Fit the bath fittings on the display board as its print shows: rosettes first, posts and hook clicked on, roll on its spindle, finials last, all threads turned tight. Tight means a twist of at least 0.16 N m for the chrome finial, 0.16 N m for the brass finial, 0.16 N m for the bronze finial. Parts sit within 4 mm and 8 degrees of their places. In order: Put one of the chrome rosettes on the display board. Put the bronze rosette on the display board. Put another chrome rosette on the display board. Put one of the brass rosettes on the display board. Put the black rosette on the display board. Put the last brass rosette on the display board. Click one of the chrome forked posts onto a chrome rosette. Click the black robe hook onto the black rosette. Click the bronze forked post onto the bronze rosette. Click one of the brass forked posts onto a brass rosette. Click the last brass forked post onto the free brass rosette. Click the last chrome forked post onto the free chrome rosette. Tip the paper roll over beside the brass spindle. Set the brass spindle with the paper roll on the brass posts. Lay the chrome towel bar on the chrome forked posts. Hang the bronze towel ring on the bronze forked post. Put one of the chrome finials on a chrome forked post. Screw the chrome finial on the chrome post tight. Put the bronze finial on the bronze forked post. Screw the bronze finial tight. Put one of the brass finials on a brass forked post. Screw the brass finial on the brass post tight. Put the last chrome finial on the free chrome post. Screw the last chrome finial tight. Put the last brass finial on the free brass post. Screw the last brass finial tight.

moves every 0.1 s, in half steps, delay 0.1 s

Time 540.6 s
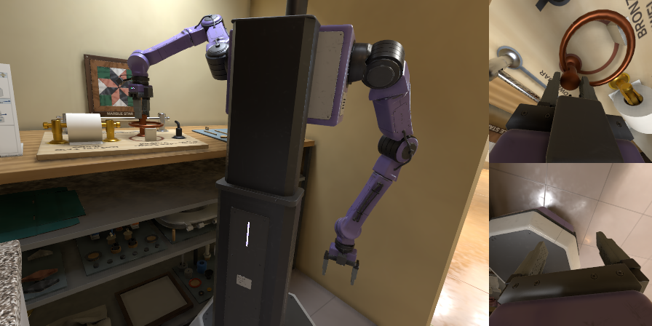C516 R605672457500600500590500456094e629537452 L396537520501600500471500404040e466442542

L500506498500546500500
L500506498500590500500e498498500
L500506498502628500500
L500506498502646500500e498496498
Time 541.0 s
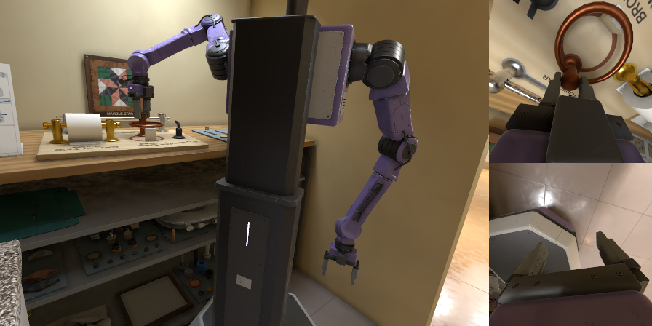C516 R605672458500600500590500456094e629537452 L396537520501600500447500415037e465442542

L500506498502652500500
L500506498502652498500
L500506498502652498500e495490493
L502506498502652498500
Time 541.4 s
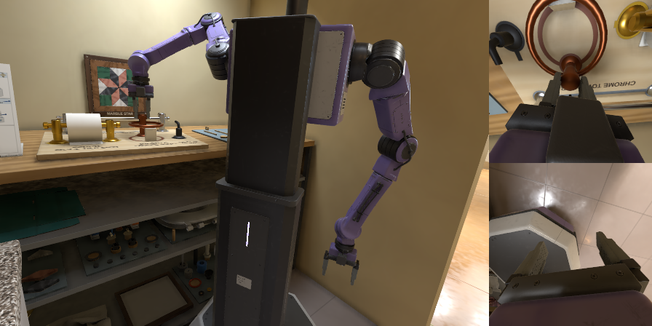C516 R605672457500600500590500456094e629537452 L396537520501600499400501491037e465440541

L502506498502652498500
L502506498502654498500e496488489
L502506498502654498500
L502506498502654498500
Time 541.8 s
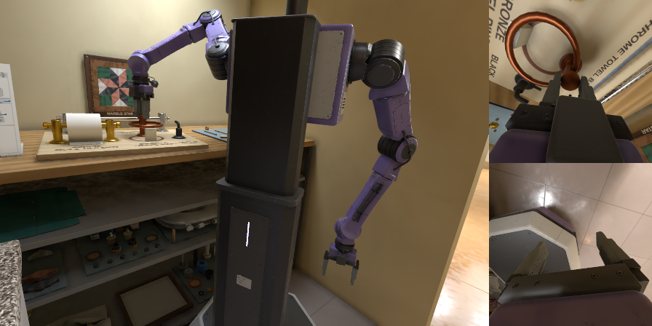C516 R605672457500600500590500456094e629537452 L396537520501600500419501559037e464439540

L502506498500652498500e494486489
L502504498502652498500
L502504498502652498500e492486487
L502504498502654498500
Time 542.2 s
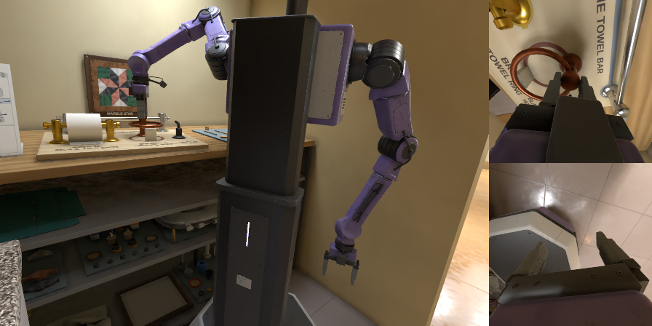C516 R605672458500600500590500456094e629537452 L396537521501600499499501600037e463436537

L502504498502654498500
L502504498502654498500e489480480
L502504498502652498500
L502504498502652498500
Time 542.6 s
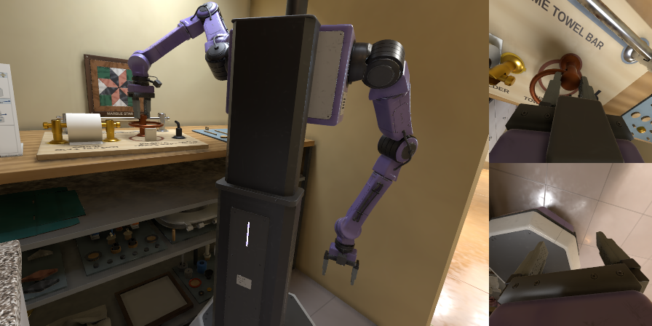C516 R605672458500600500590500456094e629537452 L396537521500600499566500575037e462434535

L502504498503652496500e484476471
L502504498503652496500
L502504498503652496500e483478467
L502504498503652496500
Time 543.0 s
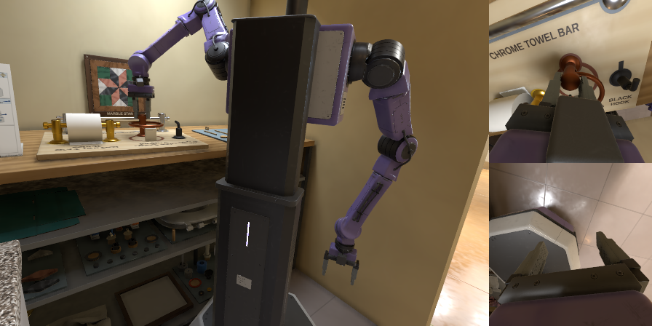C516 R605672457500600500590500456094e629537452 L396537521500600499600500502037e460430531

L502504498503652496500
L500504498500652498500e478474458
L500504498500652498500
L500504498500644498500e480478459
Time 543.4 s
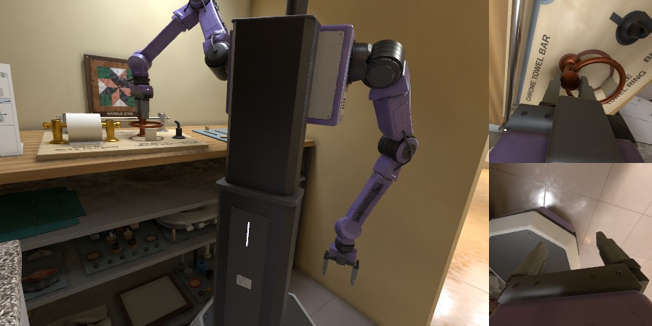C516 R605672458500600500590500456094e629537452 L396537521500600500561499421037e456425523

L500504498500606498500
hold
L500504498500524498500
hold
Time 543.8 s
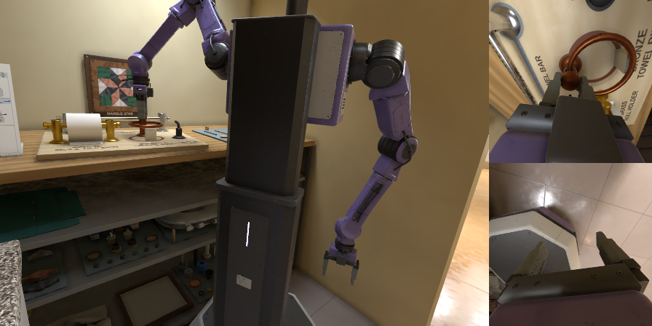C516 R605672457500600500590500456094e629537452 L396537521501600500520499402037e454423519

hold
hold
L500504498500454500510
L500504498498408500504e517516535
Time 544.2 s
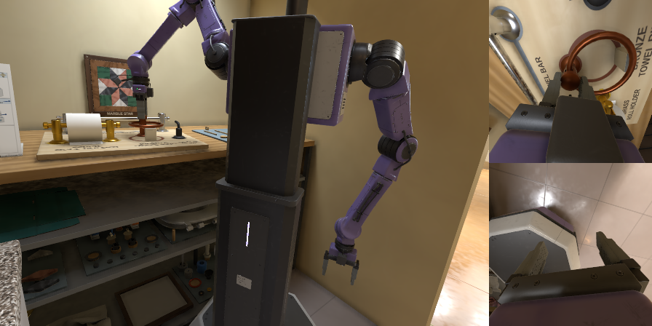C516 R605672457500600500590500456094e629537452 L396537521501600500519499402037e454423519

L500502498498368500500
L500502500498354500500
L500502500498350500500e523528548
L500502500498348500500
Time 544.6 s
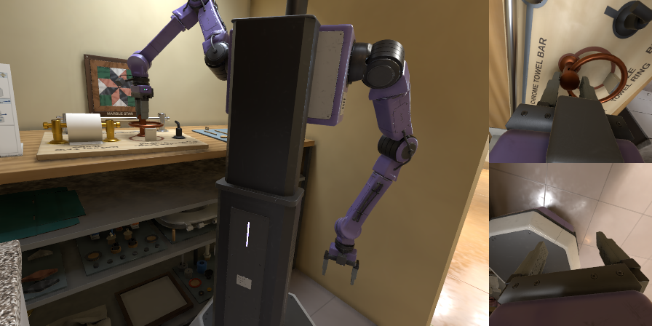C516 R605672458500600500590500456094e629537452 L396537520501600500576499435041e457426524

L500502500498348500500
L500502502498348500500
L500502500498350500500e517524533
L500502500498350500500
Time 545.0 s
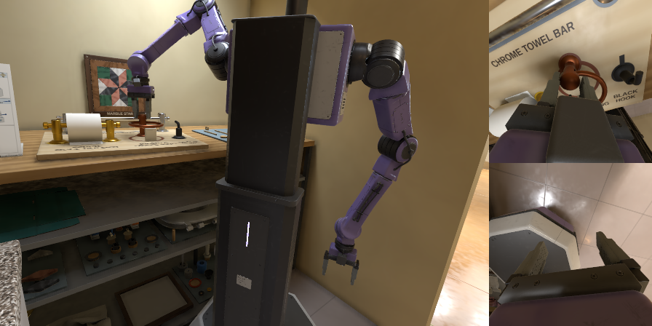C516 R605672458500600500590500456094e629537452 L396537520501600500597499522041e460431532

L500502500498350502500
L500502500498348500500e513522524
L500502500498348500500
L500502500498348500500
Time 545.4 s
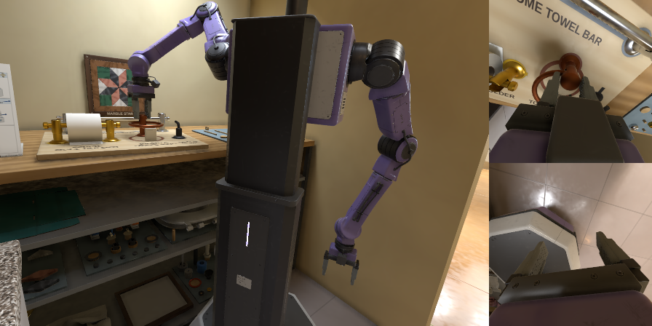C516 R605672457500600500590500456094e629537452 L396537520501600500558500581041e462433535

L500502500498348500500e510518518
L500502500498350500500
L500502500498350502500
L500502500498350500500e508516515
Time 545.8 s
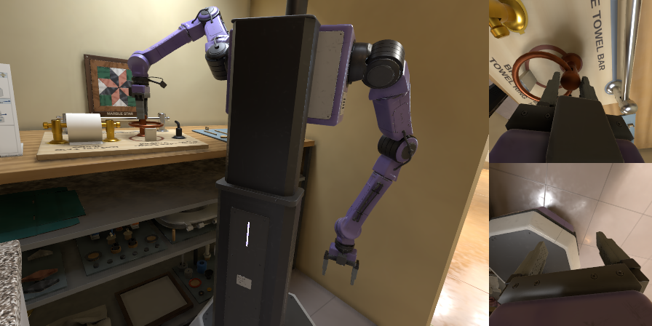C516 R605672457500600500590500456094e629537452 L396537520501600499470501595041e463437538

L500502500498348500500
L500502498498348500500
L500502500498348500500e506512511
L500502498498348502500
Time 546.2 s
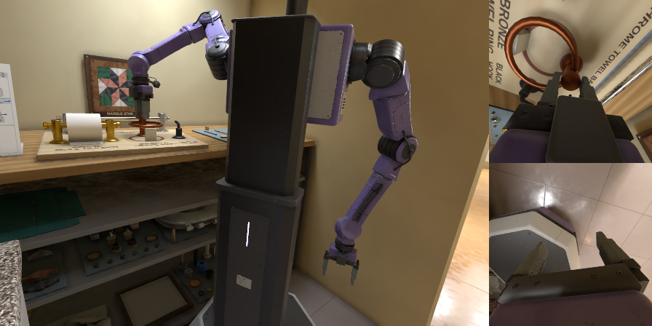C516 R605672457500600500590500456094e629537452 L396537520502600500409502542041e464439540

L500502500498348502500
L500502500498348502500e507510509
L500502500498350500500
L500502500498350500500e505512509
